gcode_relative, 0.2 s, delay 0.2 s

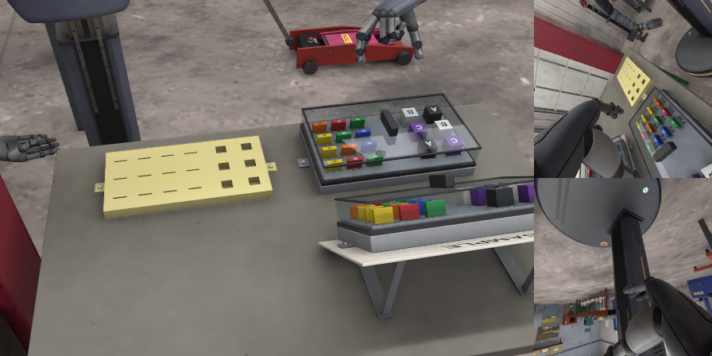R 60 -171 684, 5 98 20, -58 19 -80, 96, tips 15 -12 123, 21 106 124, 4 106 125, -13 107 122, -28 104 102. L 486 583 1088, 42 -9 -90, 15 99 -3, 96, tips 15 12 123, 24 -106 124, 6 -107 125, -10 -40 66, -21 -39 60. Base. Camera 1305 79 1666, -68 21 -70, 29 96 0

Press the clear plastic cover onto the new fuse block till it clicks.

M2
